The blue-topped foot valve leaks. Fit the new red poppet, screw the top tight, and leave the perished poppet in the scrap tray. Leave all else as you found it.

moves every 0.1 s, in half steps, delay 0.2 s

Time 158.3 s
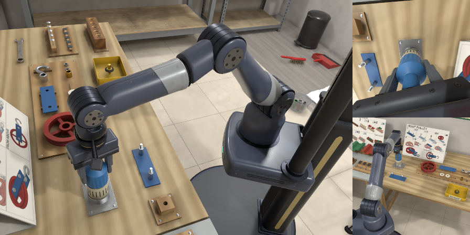C543 R460659362500600499409499459057e532581405

R502498502500610498500
R502498502500608498500
R502498502500592500500
R502498502500570500500
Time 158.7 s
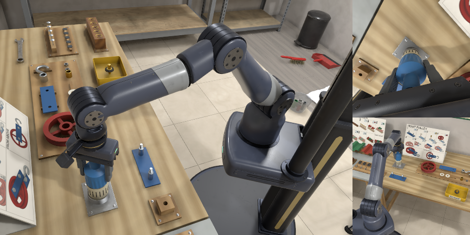C543 R460659362499600500413500549057e532581405

R502498502500540500500
hold
hold
hold
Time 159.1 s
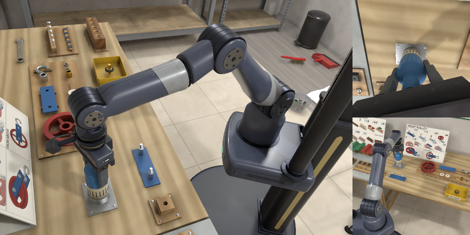C543 R460659362499600500434500575057e532581405

R502498502500502500511
R502498502500498500500
R502498502500474498500
R502498500500446498500
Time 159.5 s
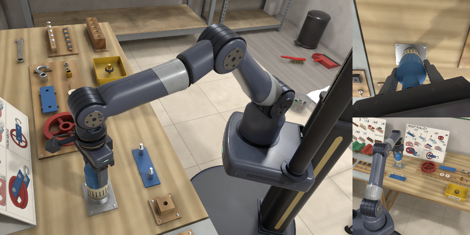C543 R460659363500600500431500573068e532581405

R502500500500418500500
R504498501500398500500
R504498501500392500500
R502498500498390500500
